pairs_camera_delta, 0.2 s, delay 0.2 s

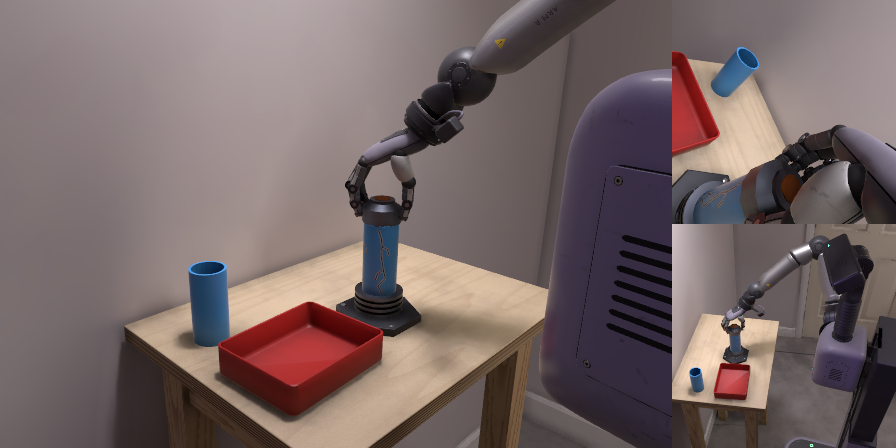R 61 -19 761, -1 95 31, -94 -12 33, 47, tips 13 10 105, 18 69 105, 3 70 105, -11 65 102. Base. Camera 380, 1 -95 -31

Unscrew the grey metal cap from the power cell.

position x=+4 y=+0 z=+1 rotation rx=+0.6 ry=-45.8 rz=-15.2 grip=-15 thumb thumb_x=+1 thumb_y=+17 thumb_z=-2 index index_x=+0 index_y=-10 index_z=-1 middle middle_x=+1 middle_y=-9 middle_z=-1 ring ring_x=+0 ring_y=-2 ring_z=+0 | base forward=+0 left=+0 turn_left=+0.0
